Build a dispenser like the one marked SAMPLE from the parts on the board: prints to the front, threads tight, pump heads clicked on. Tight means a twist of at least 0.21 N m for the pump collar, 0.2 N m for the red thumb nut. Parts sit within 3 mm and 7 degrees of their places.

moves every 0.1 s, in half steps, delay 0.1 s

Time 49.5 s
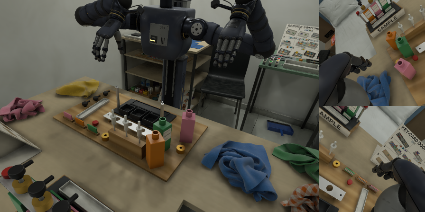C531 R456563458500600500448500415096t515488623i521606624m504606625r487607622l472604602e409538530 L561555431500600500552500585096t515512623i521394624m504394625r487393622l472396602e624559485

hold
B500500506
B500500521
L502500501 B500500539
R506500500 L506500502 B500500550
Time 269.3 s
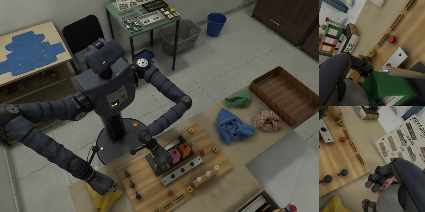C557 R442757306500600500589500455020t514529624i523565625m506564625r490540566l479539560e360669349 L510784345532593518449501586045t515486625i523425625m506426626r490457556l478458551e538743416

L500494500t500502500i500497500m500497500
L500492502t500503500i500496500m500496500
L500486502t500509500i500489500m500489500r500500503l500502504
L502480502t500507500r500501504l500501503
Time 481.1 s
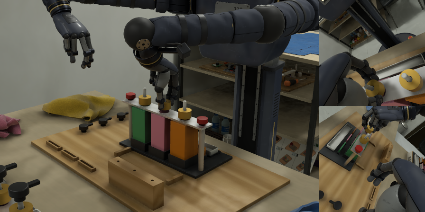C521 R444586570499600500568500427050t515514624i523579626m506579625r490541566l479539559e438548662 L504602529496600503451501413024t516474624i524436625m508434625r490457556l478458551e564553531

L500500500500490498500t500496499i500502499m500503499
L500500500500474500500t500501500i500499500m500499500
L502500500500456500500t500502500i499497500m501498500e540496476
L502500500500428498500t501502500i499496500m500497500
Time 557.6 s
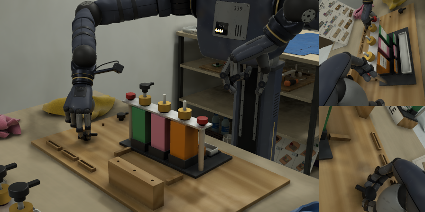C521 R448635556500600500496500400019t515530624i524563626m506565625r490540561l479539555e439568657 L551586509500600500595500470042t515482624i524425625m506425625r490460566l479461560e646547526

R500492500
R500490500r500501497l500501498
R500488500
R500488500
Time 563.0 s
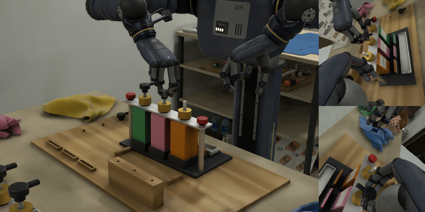C521 R504594529501600500566499425018t517530624i522563625m504562624r490543556l478542551e454554618 L551586509500600500595500470042t515482624i524425625m506425625r490460566l479461560e646547526

R498510500502490500500
R498508498502478500500
R498506498500472500500t500536483
R500504500500474500500
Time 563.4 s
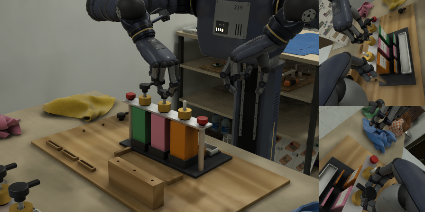C521 R503594529501600500571499430018t517530624i522564625m504562624r490543556l478542551e455555617 L551586509500600500595500470042t515482624i524425625m506425625r490460566l479461560e646547526

R500504500500482500500
hold
hold
R500502498502500500500t499528489i499484494m501489495
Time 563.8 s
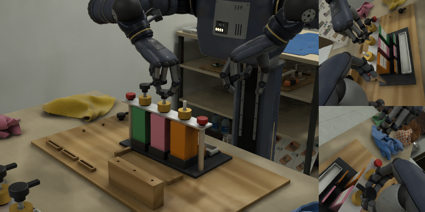C521 R503594529501600500580499440018t516530624i522563625m504563624r490543556l478542551e456557615 L551586509500600500595500470042t515482624i524425625m506425625r490460566l479461560e646547526

R498500498t499510497i500494498m501496498
Rt500499500i500501500m500501500
R500500500t500498500i499502500m499502500
R500490500t500498500i499503500m499503500e498488502
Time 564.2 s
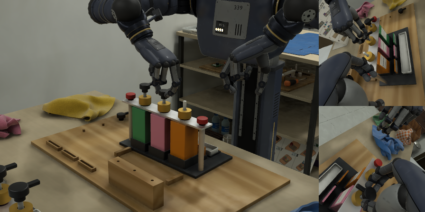C521 R503594529501600501580500440021t516528624i523564625m505564624r490543556l478542551e457557615 L551586509500600500595500470042t515482624i524425625m506425625r490460566l479461560e646547526

R498478502t500497500i499504500m500504500
R494462512t500488500i500511500m501512501r500498503l501498502
R488456528500502500500t499487500i501512500m502512501r500498506l500499503
R472462554500504500500t499491500r500500505l501498505
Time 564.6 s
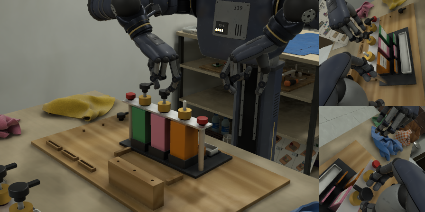C521 R503591529501600501580500440028t516525624i522569625m504568625r490543556l478542551e456554615 L551586509500600500595500470042t515482624i524425625m506425625r490460566l479461560e646547526

R458478578500506500500i501503500r500500503l500499503
R452496590500506500500i501501500r500500502l501498503e446498590
R452512592500506500500r500500502l501499503e452504592
R454524590r500500502e458514596
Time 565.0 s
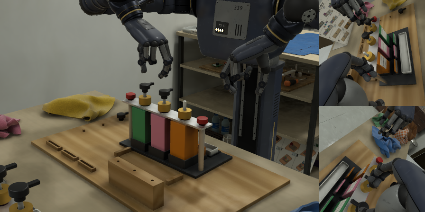C521 R495585544500600500577500437050t515514624i523579625m506579625r490541562l478539556e447552629 L551586509500600500595500470042t515482624i524425625m506425625r490460566l479461560e646547526

R456534590502504500500r500500502
R456540586502506500500l500500501
R456546584502506500500r500499501l500500501
R458552580502504500500r500499501
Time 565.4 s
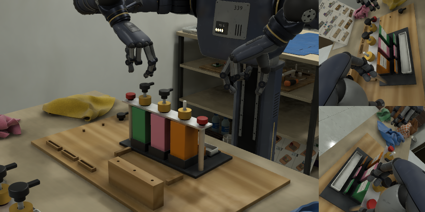C521 R486591563500600500575500433050t515514624i524579625m506579625r490541565l479539559e439556650 L551586509500600500595500470042t515482624i524425625m506425625r490460566l479461560e646547526

R460556576502504500500
R464564572500506500500e500516586
R466570568500506500500
R470578562500506500500
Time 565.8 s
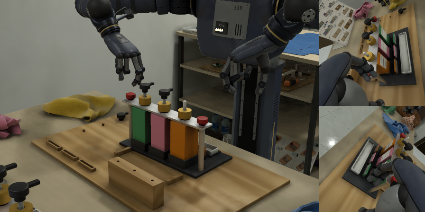C521 R478601578500600500573500431050t515514624i524579625m506579625r490540566l479539559e437561670 L551586509500600500595500470042t515482624i524425625m506425625r490460566l479461560e646547526

R472582552
R478578538502504500500
R486570526502504500500
R492554516500504500500
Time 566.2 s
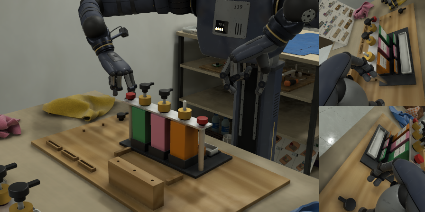C521 R471618590500600500570500428050t515514624i524579625m506579625r490540566l479539559e439565683 L551586509500600500595500470042t515482624i524425625m506425625r490460566l479461560e646546526

R496536508
R498518504
R500506500
hold
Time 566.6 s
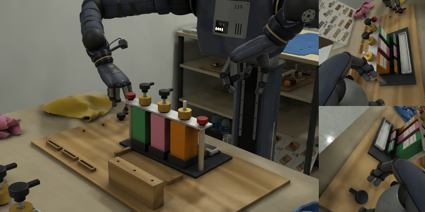C521 R470628593500600500568500427050t515514624i524579625m506579625r490540566l479539559e440567686 L551586509500600500595500470042t515482624i524425625m506425625r490460566l479461560e646546526

hold
R502510502500502502500t500504500i500496500m501496500e500512502 Le496510498
R504520504t500505500i500495500m501495500
R502526504500502500500t500505500i500495500m500495500
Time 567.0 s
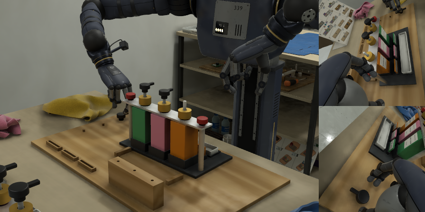C521 R470630593499600500568501426046t515516624i524577625m506577625r490540566l479539559e440568686 L551586509500600500595500470042t515482624i524425625m506425625r490460566l479461560e646547526

R500522502500502500500t500504500i500495500m500495500
R500520500t500504500i500495500m500495500
R500512500t500504500i500495500m500495500
R500506500t500504500i500495500m500495500
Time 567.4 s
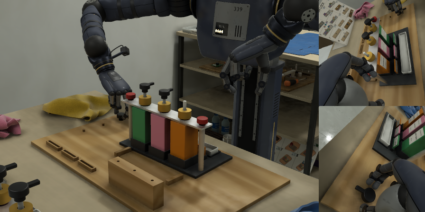C521 R470635594500600501567501426034t515521625i524571625m506570625r490540566l479539559e440570686 L551586509500600500595500470042t515482624i524425625m506425625r490460566l479461560e646548526

Rt500505500i500495500m500495500
Rt500505500i500495500m500495500
Rt500505500i500494500m500495500
Rt500502500i500494500m500499500
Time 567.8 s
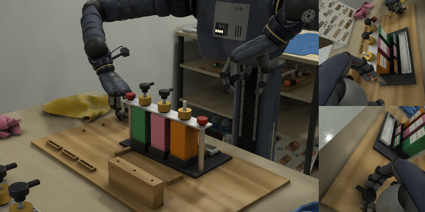C521 R470635594500600500567501426023t516526625i524564626m506565626r490540566l479539559e440571686 L551586509500600500595500470042t515482624i524425625m506425625r490460566l479461560e646548526

Rt499500500i500496500m500500499
Rt501516496i499494498m499492497r500500499l500501499
Rt503528490i498489495m499486494r500500497l501500497
Rt503529489i498487495m499485494l501500497
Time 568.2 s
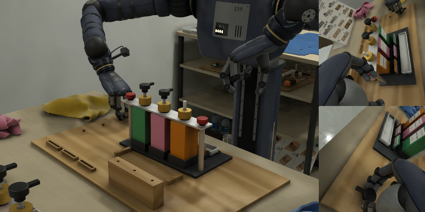C521 R470635594500600500567501426021t515527625i524562626m506564625r490540566l479539559e440571686 L551586509500600500595500470042t515482624i524425625m506425625r490460566l479461560e646548526

Rt503528490i498486495m500485494r500500497l501500497
Rr500500497l501500497
hold
R500498500r500500497l500500498
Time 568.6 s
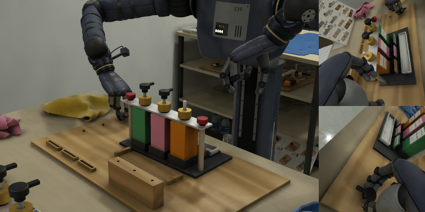C521 R470635594500600500567501426018t515529624i525561625m507563626r490540561l480539555e440571686 L551586509500600500595500470042t515482624i524425625m506425625r490460566l479461560e646548526

R500496500
R500492500r500501497l500501498
R502490500
R502490500
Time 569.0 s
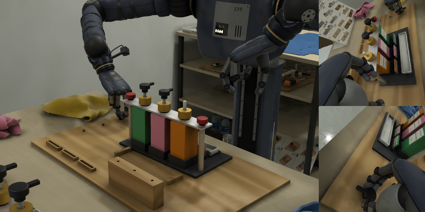C521 R470634594499600500567501426018t515529624i525561625m507564626r490540558l479540552e440570686 L551586509500600500595500470042t515482624i524425625m506425625r490460566l479461560e646548526

R500488500
R500488500r499501499l500501499
R500490500
hold
